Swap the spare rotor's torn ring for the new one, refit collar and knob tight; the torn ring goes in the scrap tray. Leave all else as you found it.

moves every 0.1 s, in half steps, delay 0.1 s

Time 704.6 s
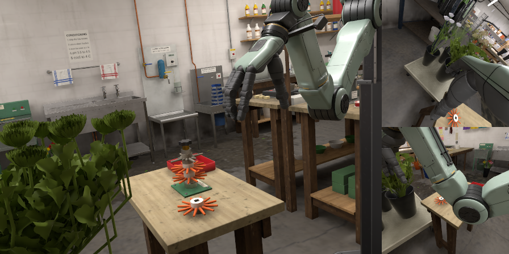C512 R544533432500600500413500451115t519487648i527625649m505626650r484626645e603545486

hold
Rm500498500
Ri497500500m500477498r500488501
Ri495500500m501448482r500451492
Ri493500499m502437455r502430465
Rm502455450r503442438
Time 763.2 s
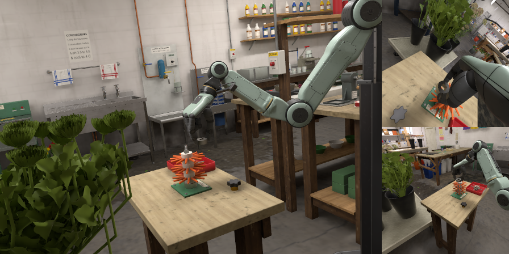C512 R501573538500600499418500442021t519528648i520583650m508554576r486551567e596560550

R430502559502488502500
R451506541502492502500
R474510524
R491510509500500502500
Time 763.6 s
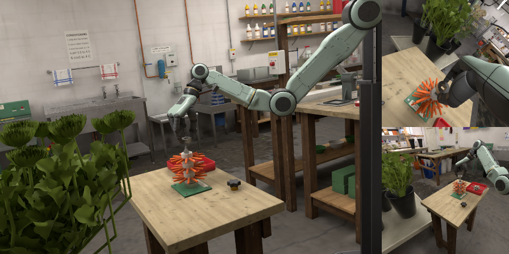C512 R490574547501600500422500437021t519528648i520583650m508554576r486551567e587551556

hold
hold
hold
R498508500
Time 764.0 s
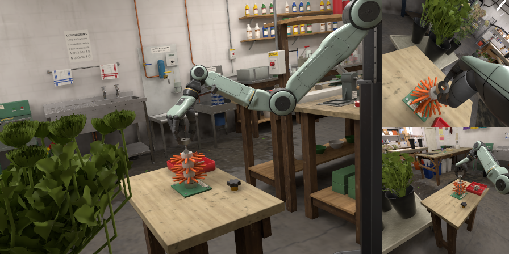C512 R489575548500600500422500437021t519528648i520583650m508554576r486551567e587551556

R498518498500502500500
R500522498
R500522500
R500524500
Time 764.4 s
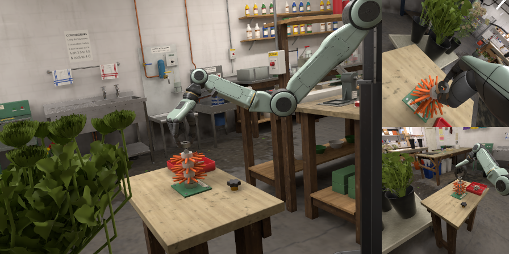C512 R489580548500600500422500438021t519528648i520583650m508554576r486551567e588553556

R502522500
R502518500
R500516500t501511498i501489498
R500512500t500504499i500496499
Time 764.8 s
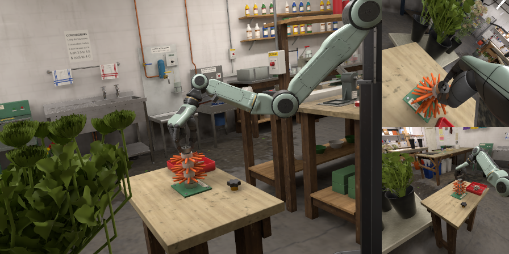C512 R489584548500600500422500438021t519528648i520583650m508554576r486551567e589554555

Rt500499500i500501500
hold
R500502500t500499500
Rt500499500i500501500
Rt500497500i500503500
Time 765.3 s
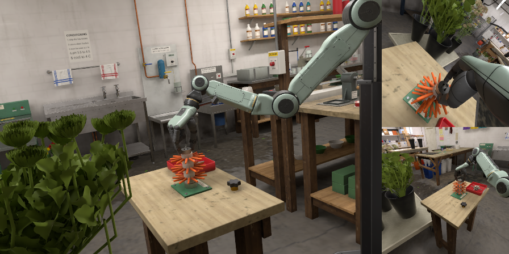C512 R489585548500600500422500438024t519526648i520585650m508554576r486551567e590554555

Rt500493500i500508500m500499504r500499504
Rt500499500i500501500m500499508r500497507
Rt500499500i500502500m500498509r500497508
Rm500500507r500499507
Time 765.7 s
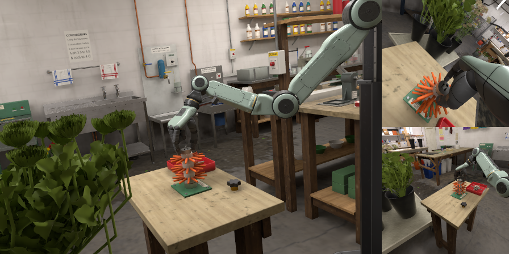C512 R489585548500600500422500438029t519522648i520589650m508552582r487549573e590554555

R500486500t500497500i500504500m500500505r500500505
R502466500
R508446497500502500500m500500502r500500502
R520434493i500501500
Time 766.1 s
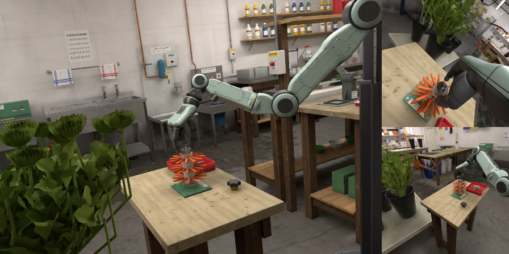C512 R489580548500600500422500438033t519520648i520592650m508552588r487548579e589553555

R545452483500504500500
R574484473500510500500
R592508468500512498500
R598514465500510498500
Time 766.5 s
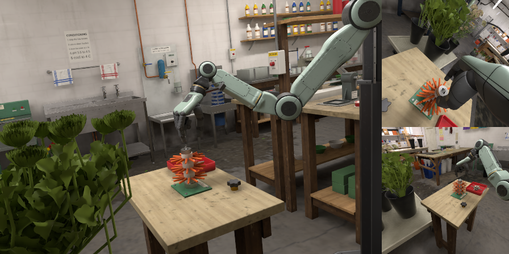C512 R501572543499600500418499443034t519520648i520593650m508552589r487548580e598561552

R596522465500512498500
R592534468500514498500
R582552470500514498500
R568572475500514498500
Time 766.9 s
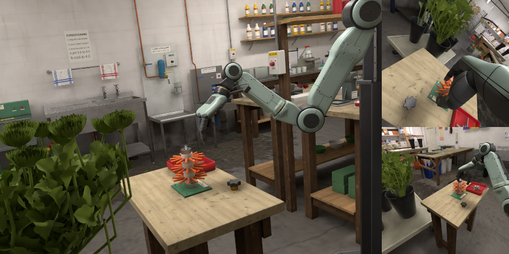C512 R522578536499600500413499451034t519520648i520593650m508552589r487548580e618573547

R549588483500512498500
R530598492500512498500
R514598495500512498500
R504592498500510500500
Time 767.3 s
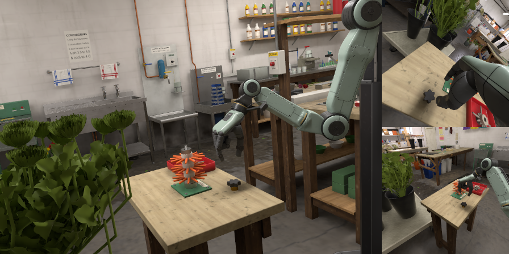C512 R531598533500600500408500460034t519520648i520593650m508552589r487548580e635579544

R500574500500508500500
R500550502
R500526500500500502500
R500510500
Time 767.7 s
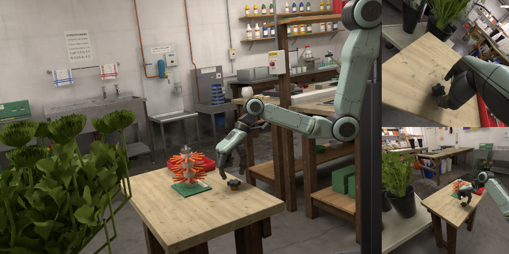C512 R531612533500600500407500464034t519520648i520593650m508552589r487548580e640580543

R500502500
hold
hold
R500508500500498500500
R500520502500494500500
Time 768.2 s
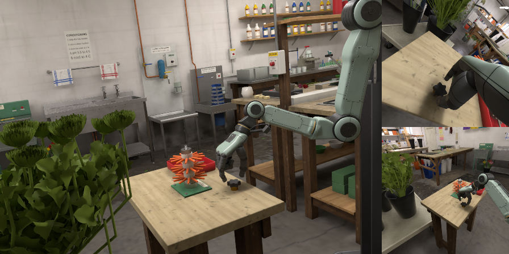C512 R531613533500600500407500464034t519520648i520593650m508552589r487548580e640580543

R500526504t500502500i500498500
R500524502t501506500i501494500m500500499r500500499
R500516500t500501500i500498500m500500501r500500501
Rt500504500i500496500m500501500r500500499
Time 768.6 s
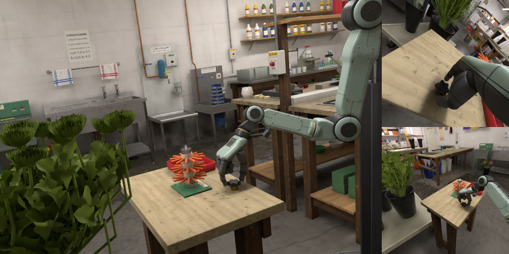C512 R531618533500600500408500461029t520523648i520589650m508552589r487548579e641580543

Rt500499500i499502500m500501501r500500501
Rt500499500
R500500500t500499500i500499500
Rt500504500i500495500
hold
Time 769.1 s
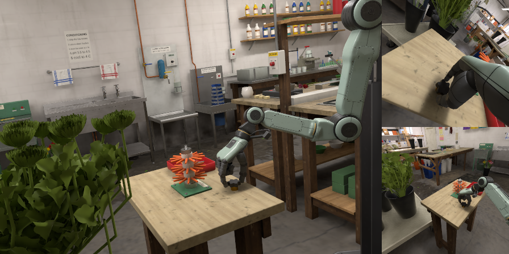C512 R531619533500600500408500461029t519522648i520589650m508553590r487548580e641580543

Rt500504500i500495500
Ri500496499r500500499
Rt500508499i501490498m500500497r500500497
Rt501514498i502485497m500499496r500500496
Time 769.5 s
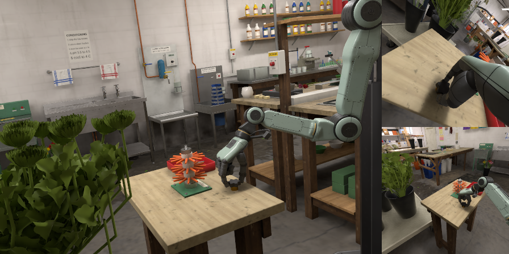C512 R531618533500600500408500461026t519524649i519586650m508553590r487548580e641580543

R500488500500498500500t501515497r500500496
R500470500500494500500t501517497i502485497m500500496r500500496
R500444500500490500500m500500496r500500497
R500420500500488500500m500500496r500500497
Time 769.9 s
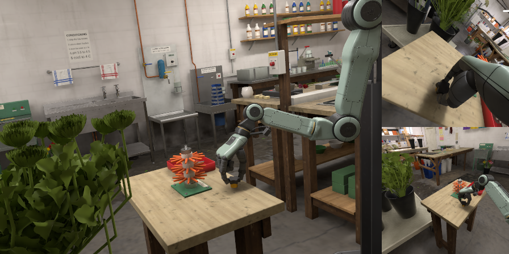C512 R531614533499600500409500459024t519526649i520585650m508552584r487548574e640580543

R500406500500486498500m500500496r500501497
R498400500500484498500
R488398503500482498500m500500496r500501497
R478400507500480498500
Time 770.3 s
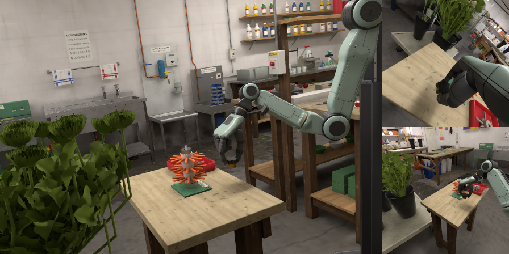C512 R530590534499600500415500447024t519526649i520585650m508553579r487550570e627577546

R463408513500478498500m500501497r500501497
R445418520500476498500
R428436525500478500500
R416454528500480500500r500501499
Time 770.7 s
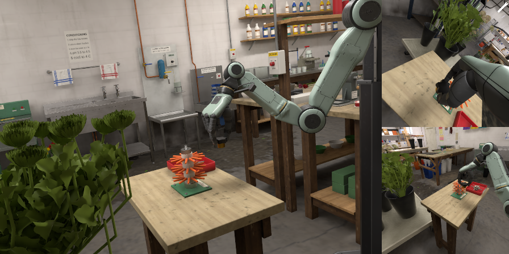C512 R519573538500600500425500433024t519526649i520585650m508553576r487550568e606567551

R410472530500480500500
R408484532498482500500
R414494530498484500500
R422498527500488502500
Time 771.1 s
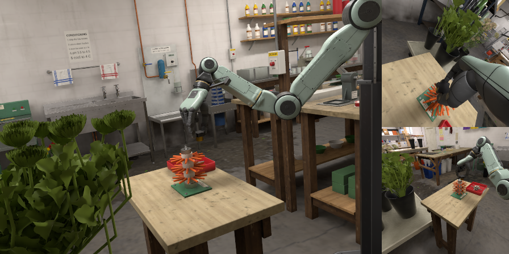C512 R499568544501600499436500423024t519526649i520585650m508553576r486551567e588552556

R439502522502492504500
R463506513500494504500
R482512505
R494514502
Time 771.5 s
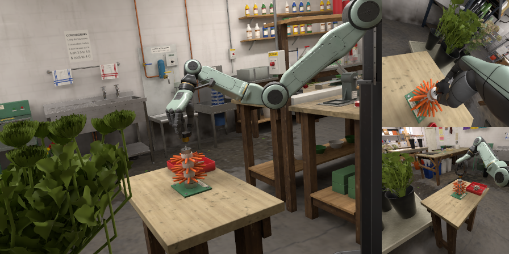C512 R490569547500600499440500420024t519526649i520585650m508553576r486551567e582545559

R498512500
hold
hold
hold
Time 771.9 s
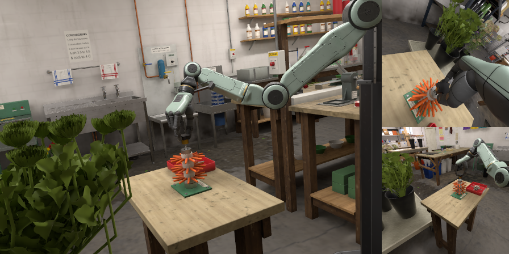C512 R489571548500600500440499420024t519526649i520585650m508553576r486551567e582545559

R500504500
R500508500
R500508500
R500508500
R500510500
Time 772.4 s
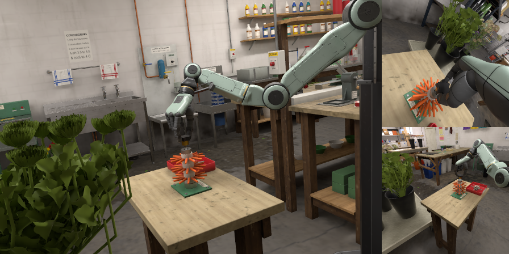C512 R489573548500600500440499420024t519526649i520585650m508553576r486551567e582545558

R500510500
R500508500
R500508500
R500506500
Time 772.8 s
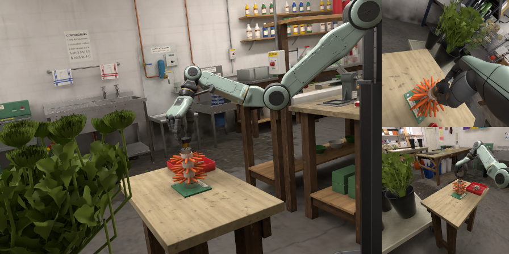C512 R489575548500600500440499420024t519526649i520585650m508553576r486551567e583546558

hold
hold
R500502500500526500500
R500502500500556500500
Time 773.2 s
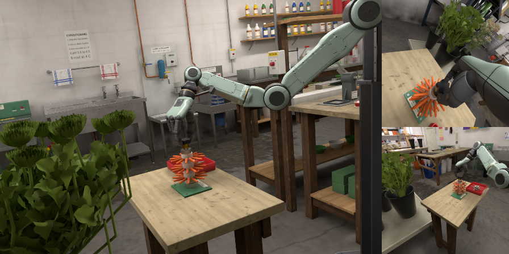C512 R489576548500600500440500420024t519526649i520585650m508553576r486551567e583546558

R500502500500570500500
R500502500500578500500
R500502500500580500500
R500502500500578500500
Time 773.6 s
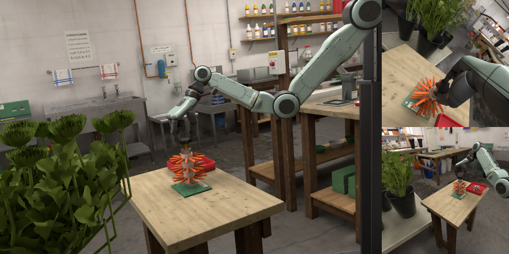C512 R489576548500600500406500466024t519526649i520585650m508553576r486551567e593557551

R500502500502578500500
R500502500502578500500
R500502500502576500500
R498502500502576500500
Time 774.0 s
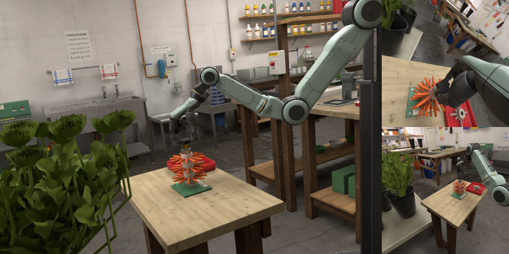C512 R489576548500600499403500524024t519526649i520585650m508553576r486551567e595559543

R498502498502578500500
R500502498502580500500
R498502500502574500500t503512498i502489498
R498502500502546498500t501504499i500496499
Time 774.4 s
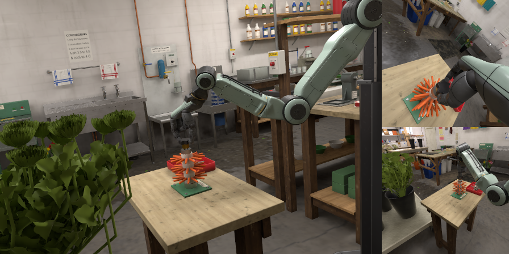C512 R489576548500600499428500570024t518526649i520585650m508553576r486551567e591556536

R498502500t501500500i500501500
Rt501500500
Rt501500500i500501500
R498502500500500500500t501500500i500501500
